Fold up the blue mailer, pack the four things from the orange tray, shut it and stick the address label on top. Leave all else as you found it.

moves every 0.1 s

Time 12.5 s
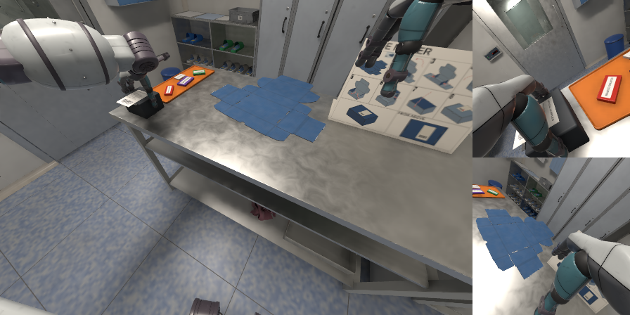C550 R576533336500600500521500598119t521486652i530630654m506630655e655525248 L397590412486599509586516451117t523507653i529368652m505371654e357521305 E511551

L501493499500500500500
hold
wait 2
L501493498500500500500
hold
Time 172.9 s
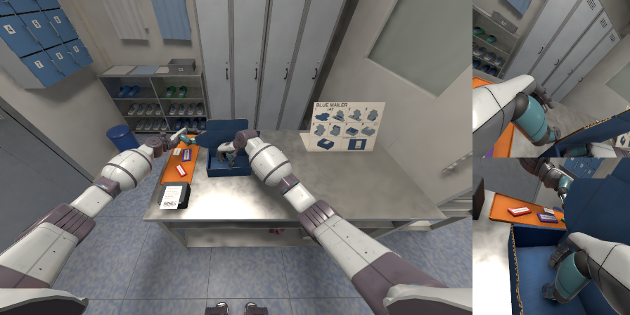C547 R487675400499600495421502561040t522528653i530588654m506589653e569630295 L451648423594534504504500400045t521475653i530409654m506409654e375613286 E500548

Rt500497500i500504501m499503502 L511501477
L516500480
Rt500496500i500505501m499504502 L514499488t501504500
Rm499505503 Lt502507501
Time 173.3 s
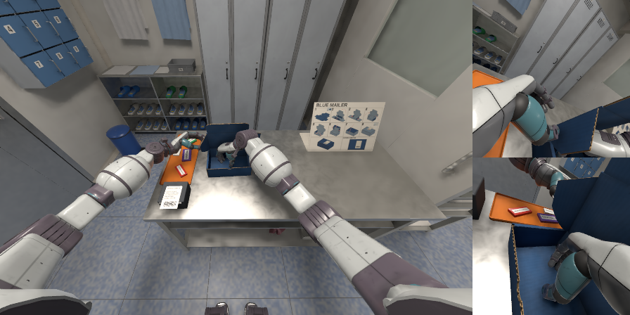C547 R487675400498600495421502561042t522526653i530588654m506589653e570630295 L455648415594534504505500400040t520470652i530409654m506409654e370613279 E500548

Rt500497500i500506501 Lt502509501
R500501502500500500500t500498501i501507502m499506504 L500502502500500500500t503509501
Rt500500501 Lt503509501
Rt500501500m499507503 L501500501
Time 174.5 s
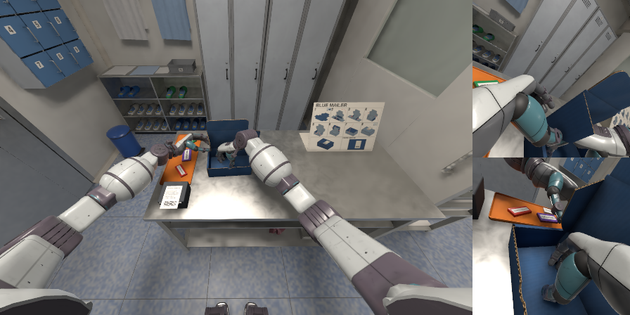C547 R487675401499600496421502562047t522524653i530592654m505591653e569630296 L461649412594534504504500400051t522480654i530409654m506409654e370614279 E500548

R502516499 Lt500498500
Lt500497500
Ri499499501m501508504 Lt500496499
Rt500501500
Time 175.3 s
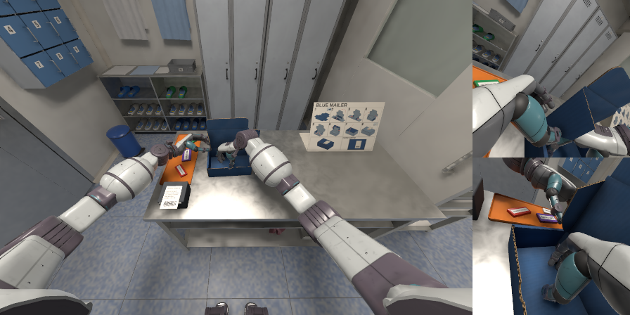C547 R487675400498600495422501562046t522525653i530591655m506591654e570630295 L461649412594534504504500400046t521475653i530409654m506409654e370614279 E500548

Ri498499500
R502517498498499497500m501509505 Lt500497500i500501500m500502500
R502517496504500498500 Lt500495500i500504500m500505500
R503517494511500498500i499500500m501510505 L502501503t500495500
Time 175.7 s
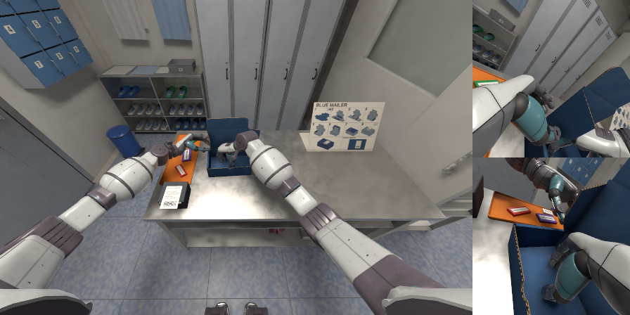C547 R487674400499600502422498562044t522526653i529590655m506592656e571632293 L461649412594534504504500400041t521473653i530411654m506412654e370614279 E500548

R502516493514500499500 L507501504t500495500i500504500m500505500
R501517494516500500500t500497501i501501500 L512501506t500495500i500504500m500505500
R502517494518499501500m500497498 L514502508t501495500i500504500m500505500
R502518495517499502500t501496502m499492496 L514502508t501495500i500504500m500505500
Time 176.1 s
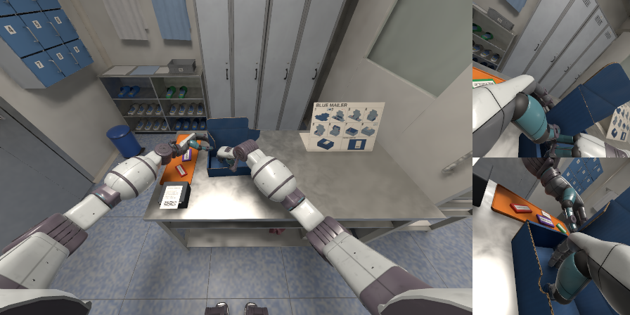C547 R488673398500597525421485560046t520528652i529591655m506598657e576637284 L466649414594534504504500400031t521469654i530416654m506418654e372615281 E500548

R502518498511499502500t502495502 L514501508499500500500t501499500i500504500m500505500
Rt503493503 L514500508i500504500m500505500
L514500508i500504500m500505500
Rt504491503m500499500 L513501507i500504500m500505500e503497507
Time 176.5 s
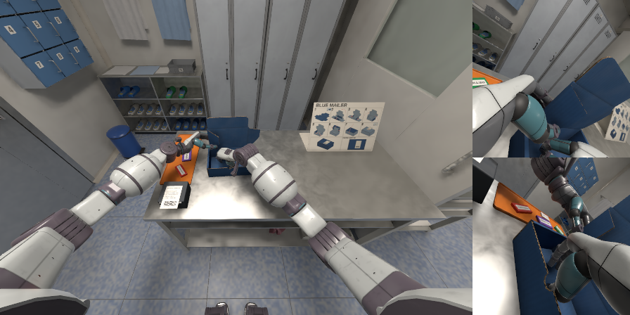C547 R487673398501595530421482559043t520528653i529591655m506592655e577639280 L472648415594534504504500400026t521469654i530421654m506424655e375614285 E500548

R502520502t504491502 L508502505500500500500i500504500m500505500e501498505
Rt504490502 Li500504500m500505500
Rt505489502 Li500504500m500500499
Li500504500m500499499
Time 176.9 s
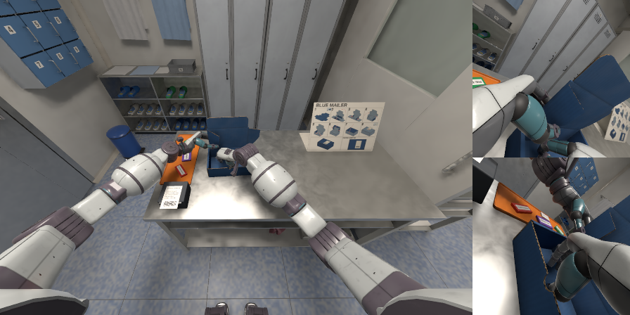C547 R487673398501595530421482559043t520528653i529591655m506591655e577639280 L473648415594534504504500400023t521470654i530426654m506427654e375614286 E500548

Rt506488501 Li500505500
Rt506488501 Li500505500
Rt506487501 Li500505500
Lt501488497i499505498m500502499
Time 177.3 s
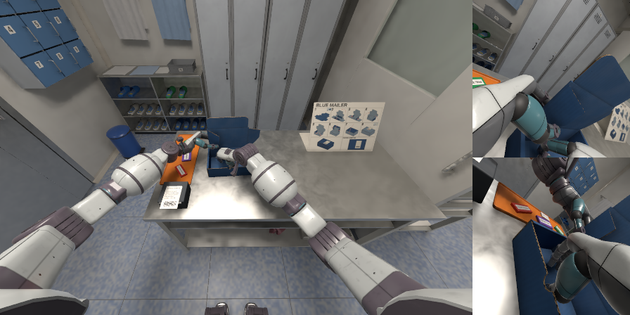C547 R487673398501595530421482559044t520527653i529591655m506591655e577639280 L473648415594534504504500400021t521470654i530430655m506426654e375614285 E500548

R503520501501500502500t507486502 Lt502473493i499513495m500506498
Lt504461487i499520490m501511496
Rt507486502 Lt504469488i499521489m501510496
Rt507485502 Lt503472489i499523489m501510496
Rt507484502 Lt503472489i499524489m500511496
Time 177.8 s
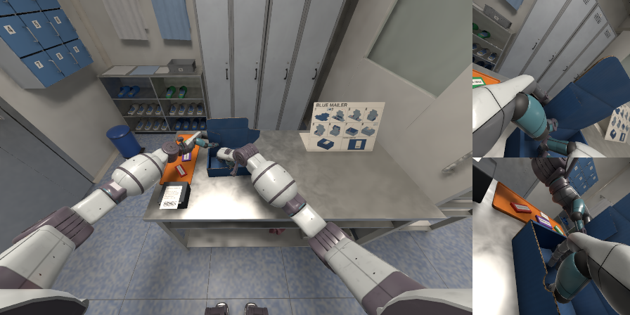C547 R487673398501595530421482559044t521527653i529591655m506591655e576639280 L473648415594534504504500400003t522456651i529433653m506431653e375614286 E500548

hold
Rt507483502 Lm500510495
hold
hold
Rt507483502
Rt508482502
hold
R503521500
Rt508481501
hold
hold
hold
Rt508481502 Lm501511494
hold
hold
Rt508480501
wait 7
Rt508481501
L500503502
hold
hold
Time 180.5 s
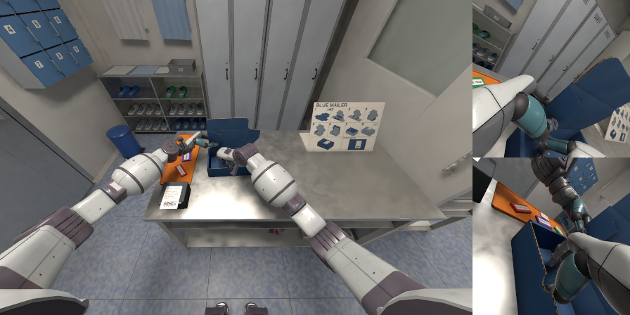C547 R487673398500595531421481559046t521525653i529591655m506591655e576639280 L473648415594534504504500400004t522457652i531434654m506431653e375614285 E500548

Lt501480493i499516493m501508496
Lt500494498i500505498m500502499
Lt500501500i499500500m500499500
L500503502i499499500
Lm500499500
Lt500501500i500499500
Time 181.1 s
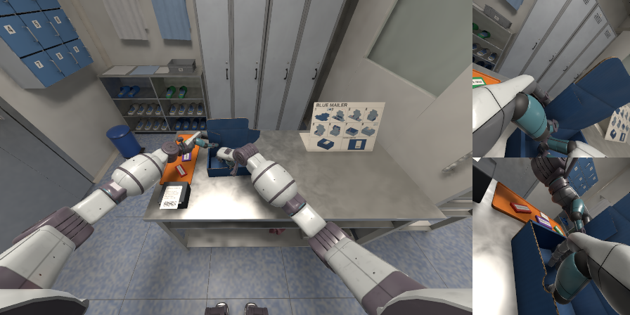C547 R487673398500595531421481559046t521525653i529591655m506591655e576639280 L473648415594534504504500400008t522459652i530432654m506429654e375614285 E500548

Rt508482502 Lt500503500i500497500m500497500
Lt500508500i500489499m500490500
Lt500512501i500484500m500486501
Lt500516501i500484501m500487501
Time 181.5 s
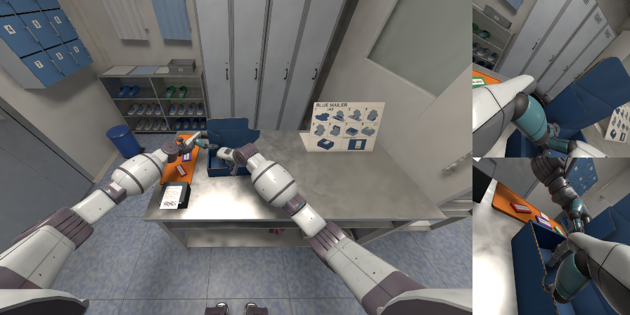C547 R487673398501595531421481559045t521526653i529591655m506591655e577639280 L473648415594534504504500400031t521470653i530419654m506418654e375614285 E500548

Lt500517501i500487501m500489501
Lt500514500m500493500
hold
hold
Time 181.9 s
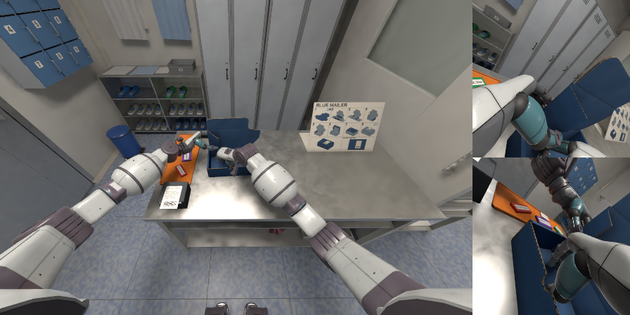C547 R487673398500595531421481559045t521526653i529591655m506591655e577639280 L473648415594534504504500400054t521483653i530410655m506409654e375614285 E500548

Rt509481501 Lt500502500
Lt500501500
L499503502t500499500
L489503500t500498500
L476503497t500497501
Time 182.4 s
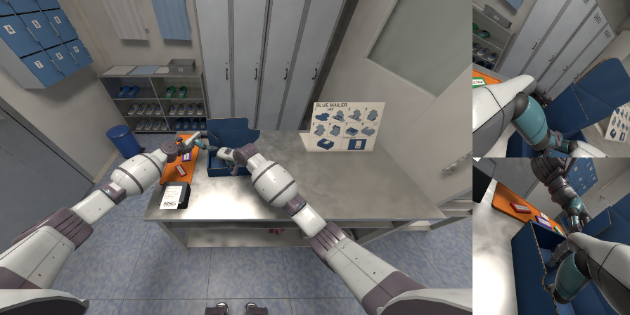C547 R487673398500595531421481559045t522526653i529591655m506591655e576639280 L471648415594534504504500400054t521484653i530410655m506409654e374614284 E500548

L466502494t500496501
R502518499 L461502491500500501500t500496500
R502504499500500501500 L460501484500502504500t500496500e475487481
R503489499 L463499475500505509500t500496500
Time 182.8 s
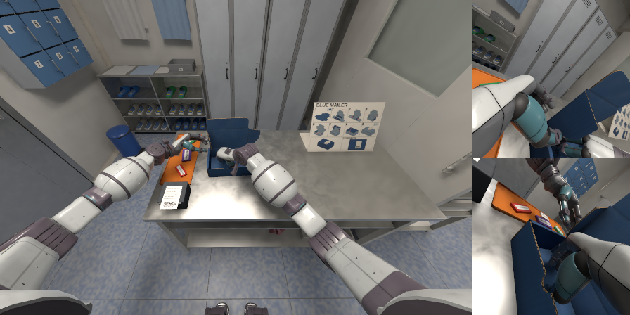C547 R487672397501595530421482559048t523522653i529591655m506591655e577639280 L455648410593537503503500400049t521479653i530409655m506409654e367612276 E500548

R510472499500500501500 L469494463500509516500t500496500
R519460497500500500500t496505500 L478493452500512522500
R533460495499500500500t492514500 L490493448502516526500
R544467494497500502500t493515500 L502497449504520529500
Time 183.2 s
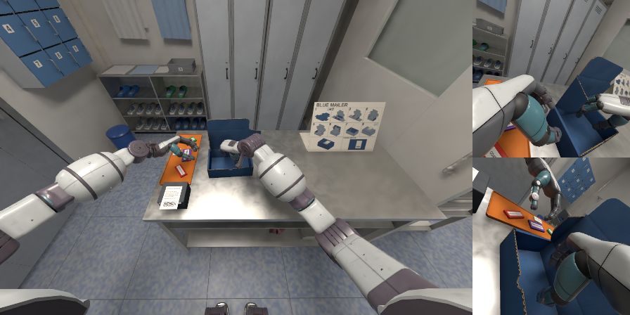C547 R495657397501595530421482559056t525515654i529591655m506591655e585636281 L445646391578562491487502401046t521476653i530409655m506409654e349593270 E500548

R553475498490499505500t496510499 L515499456506523530500
R557483502481498508500 L527500465508524530500
R561493506472498512500e526476516 L541502476510524529500e509490528
R563500509466498515500e516477521 L552503487511524527500e520500538
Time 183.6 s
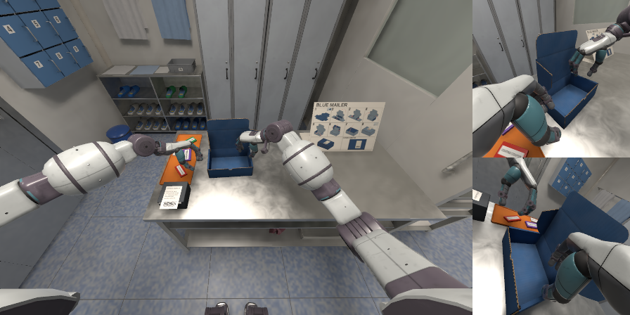C547 R518648395489599507422487561046t522525653i530591655m506591655e599627284 L452646375540590483455503411046t521475653i530409655m506409654e346582275 E500548

R564503510464497516500e507476526 L559503498513522524500e531509545
R561503513464499517500 L562503506513520520500e538513547
R548505521469507520500 L560506513512517517500e543514547
R534506531474516522500 L555511520509512513500e546514545
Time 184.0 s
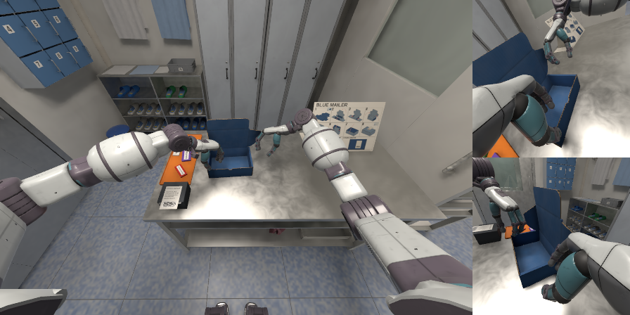C547 R541648399462585462425496567046t521525653i530591655m506591655e599618295 L476648377506600495430501428046t521475653i530409655m506409654e361587293 E500548

R518508539480524521500 L547517528505507507500
R506507544485529519500 L537522535
R499508545487532518500 L525532531
R497509544488533518500 L515540524
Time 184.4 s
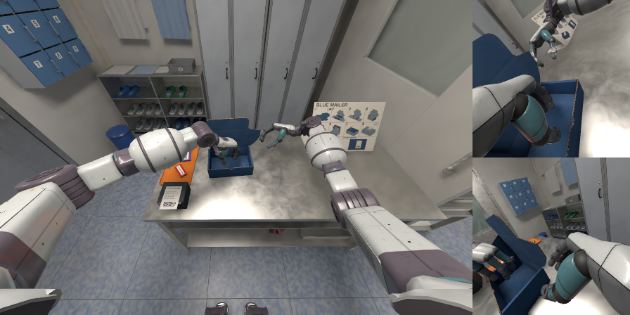C547 R545649417425557467458497591046t521525653i530591655m506591655e591617300 L492657390500600499426499433046t521475653i530409655m506409654e380593307 E500548

R489509543490532519500 L508540517
R478507538494528518500 L503535512
R465506520497518511500 L499528509
R461504504499508504500 L498522507
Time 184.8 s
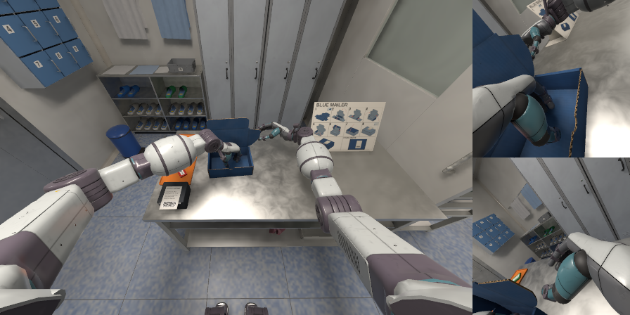C547 R536650433406535493493501600046t521525653i530591655m506591655e580624298 L495671396500600499426499433046t521475653i530409655m506409654e388599308 E500548

R474501498 L499518506
L500517505e506503501
R500503500500501500500 L500514502
Li499499500
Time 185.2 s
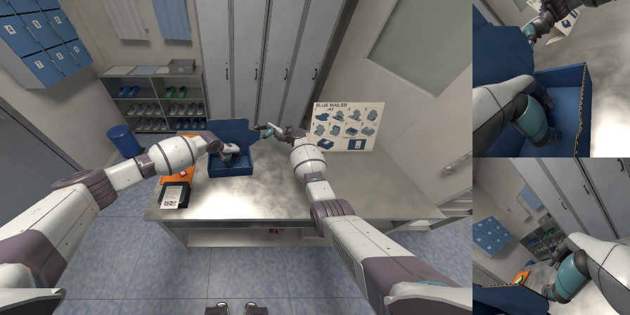C547 R530650434406534496496501600046t521525653i530591655m506591655e577626298 L495674400500600500426500433048t522478653i530410654m506409654e390599311 E500548

Lt499496500
Lt499495500i500497500
R500500502 Lt499497500i500498500
Lt500494499i500501500m500501500
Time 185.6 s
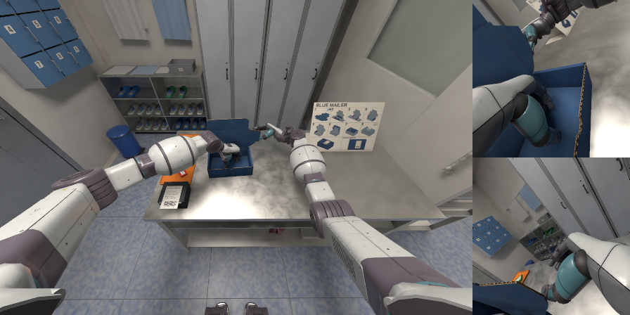C547 R530651433406534496496501600046t521525653i530591655m506591655e577627297 L495674399500600499426499433048t522478653i530410654m506409654e390599311 E500548

R500501505 L498513501499500500500t500490499i500504500m500503500
R499501508 L498513502497500499500t500487498i500506499m500504499
R499500509 L497512502495500499500t501488499
L496512501493500500500t500493499i500502500m500501500
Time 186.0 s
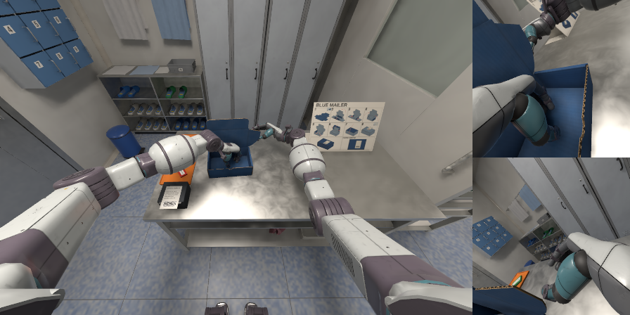C547 R529651435406534496496501600046t521525653i530591655m506591655e576625299 L496674400501600496426498433036t522469652i530413653m506412653e391599311 E500548

L496511500493499501500t500499500i500500501m500499501
L496511500492499501500t499503501i500498501
L496511500493499501500t499509502i500494502m499495503
Lt499508501i500493501
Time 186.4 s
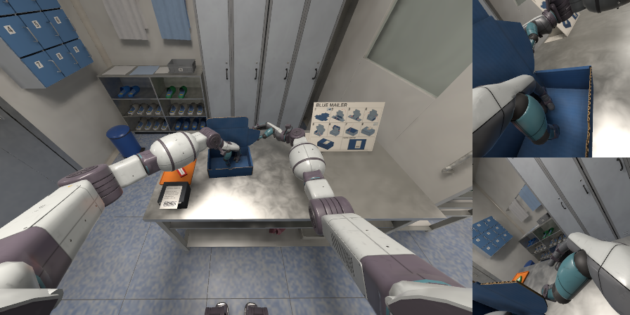C547 R529650435406534496496501600046t521525653i530591655m506591655e576625299 L496674400502599489426494433037t521470653i530414654m506412652e393598313 E500548

Lt500505500i500492501m499495503
Li500491501m499494504
R500502502 L500502502500500500500
Li501492501m499493504
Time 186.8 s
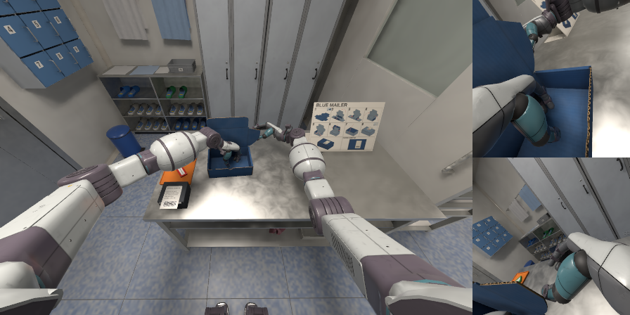C547 R529651435406534496496501600046t521525653i530591655m506591655e576625299 L496673400502599490425495434045t521475653i530407655m506412653e393598313 E500548

Li500497501m499492504
L499503500i500503500
Lm499492503
Li500504499
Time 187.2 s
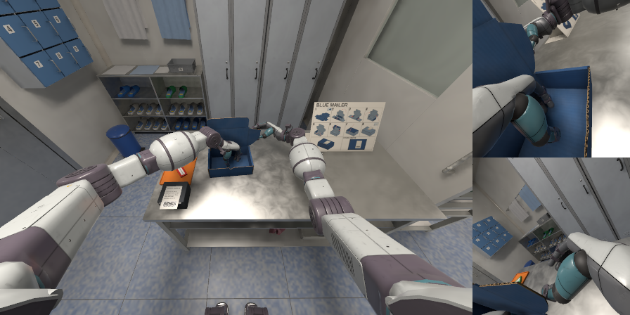C547 R529650435406534496496501600046t521525653i530591655m506591655e576625299 L496673400502600490425495434046t521475653i530407655m505409656e393598312 E500548

L500506499
R500503499 L498511498496499501500m500493501
R500503498 L496516496494499501500
L496517495
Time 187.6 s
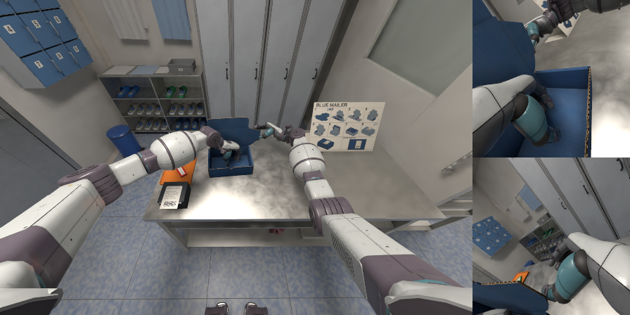C547 R529650435406534496496501600046t521525653i530591655m506591655e576625299 L495673401502599488426494433046t521475653i530409654m505408654e394598313 E500548

hold
hold
L497516496495500502500m501496503
R500501502t500499500 Lm501496504
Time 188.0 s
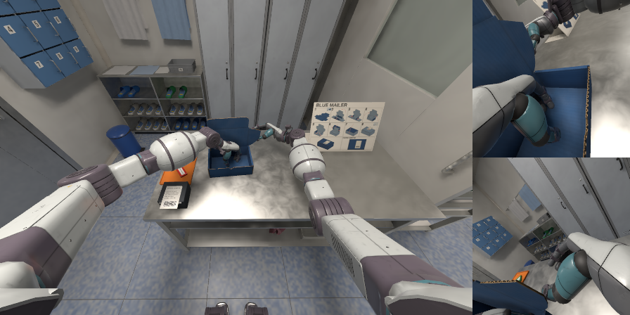C547 R529651435406534496496501600046t521525653i530591655m506591655e576626299 L495673401502599489426494433047t521475653i530409654m506407653e393598313 E500548

hold
R500500501 Lm500497504
R501497493500499500500 L497516495498499502500
R503494483501498500500 L497516494501499502500
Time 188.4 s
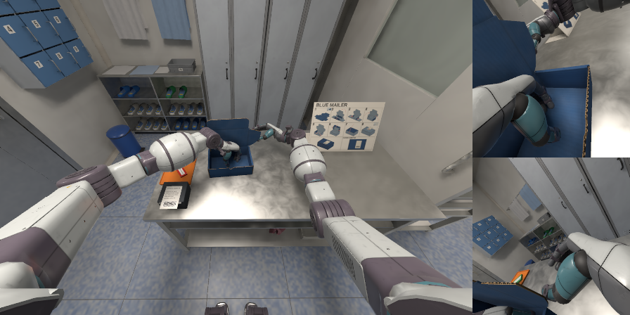C547 R530650432406534495495501600046t521525653i530591655m506591655e577627297 L495674400502600492426496433046t521475653i530409654m506408653e393599312 E500548

R502495476501498500500 L497515493500500502500m500497505
R500498474
R494500476
R488501479
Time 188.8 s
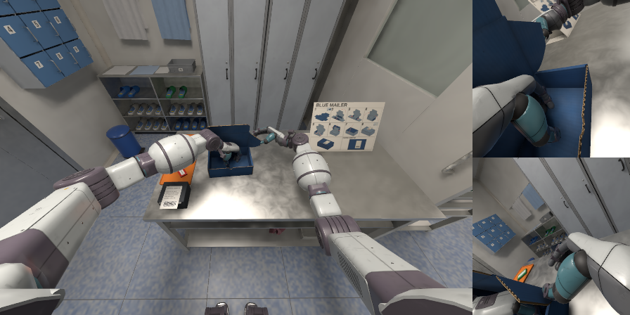C547 R528649421406535494494500600043t521528652i530591655m506591655e580634287 L495674400502600495426498433046t521475653i530409654m506409655e391599311 E500548

R480501483t501496501
R476501486t502494502
R480501492t503492502
Rt503493501
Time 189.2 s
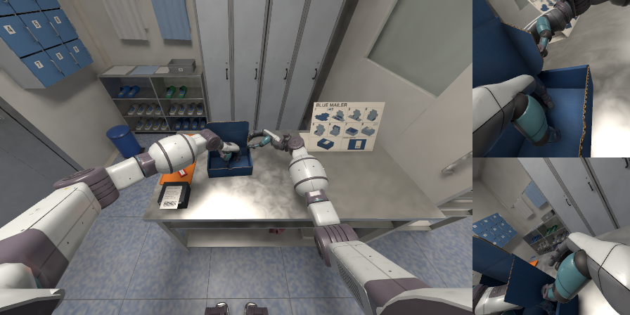C547 R522649416406535494494500600047t521524654i530591655m506591655e579638281 L495674400502600495426498433045t521475653i530409654m506410655e391599311 E500548

Rt502496500 Lm500494503
hold
hold
Rt501500500 Lm500493503
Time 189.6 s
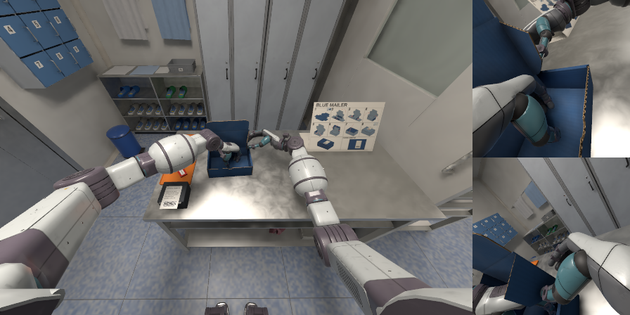C547 R521649416406534494493500600050t522521654i530591655m506591655e579638281 L495674400502600495426498433045t521475653i530409654m506410654e391599311 E500548

Rt500503500i500497500m500497500 L497515497498499502500
Rt500506500i500494500m500494500 L497516495504499502500
R498501502t500507500i500494500 L497515493510500503500m500493504
R493502503t500507500i500494500m500494500 L497514492514500503500
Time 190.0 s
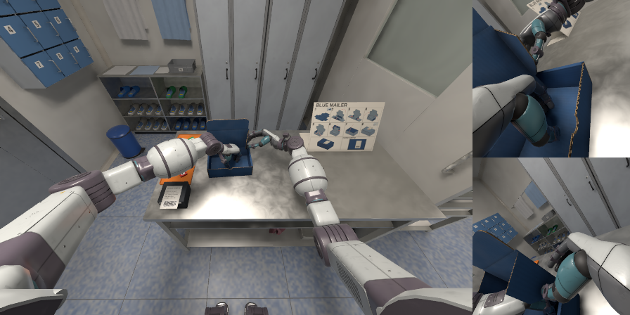C547 R521649416406534494493500600040t521526654i529586655m506586655e579638281 L495674399499600507426504433045t521472652i530409654m506405657e389601309 E500548

R487502504t500506500i500494500m500494500 L499515492516500502500t500503501
R485502505t500507500i500494500m500494500 L499515493517500501500m500502498e490521475
R485502505t500507500i500494500m500494500 L498515494516500501500t502505502m500505497e492523475
R484502505t500500499i500494500m500494500 L497516497511500500500t503506502m500505497e496519480
